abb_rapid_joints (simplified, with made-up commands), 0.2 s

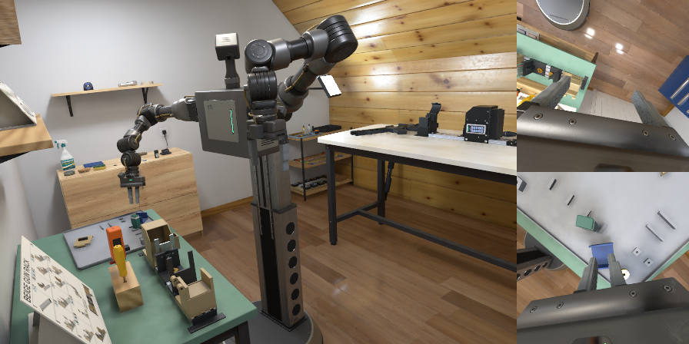R joints 82 82 -115 113 -46 -8 -111, 374 -477 966, 18 19 -97, 72 -69 0, 20. L joints -4 123 9 120 -75 30 128, 352 512 1282, 0 0 -100, 0 100 0, 110. Torso joints 899. Base. Camera 994 1217 1527, -62 -73 -27, -74 67 -9
T_ROB_R: MoveAbsJ [82.4,81.9,-114.9,113.4,-45.5,-8.4,-110.6], v10, fine, tool0;
T_ROB_R: g_MoveTo 19.7;
T_ROB_L: MoveAbsJ [-4.3,123.4,9.0,119.6,-75.1,30.3,127.6], v10, fine, tool0;
T_ROB_L: g_MoveTo 110.0;
Set_torso [898.7];
Set_base [0.0,0.0,0.0];

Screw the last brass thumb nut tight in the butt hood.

T_ROB_R: MoveAbsJ [81.9,82.5,-115.1,112.5,-44.7,-7.9,-111.6], v20, fine, tool0;
T_ROB_R: g_MoveTo 37.7;
T_ROB_L: MoveAbsJ [-4.2,123.3,9.0,119.7,-75.1,30.3,127.7], v10, fine, tool0;
